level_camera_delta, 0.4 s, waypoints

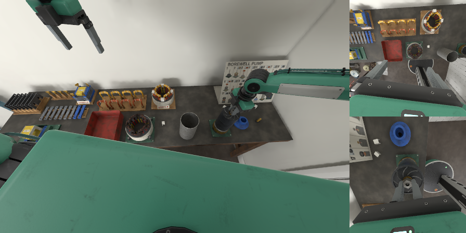R 310 524 338, 0 100 0, 19 0 -98, 21. L -307 221 399, 0 100 0, 98 0 -18, 110. Base. Camera 745, 0 87 50, 100 0 0

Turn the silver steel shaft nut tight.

R503500498499601499490 L501499500 B500500500
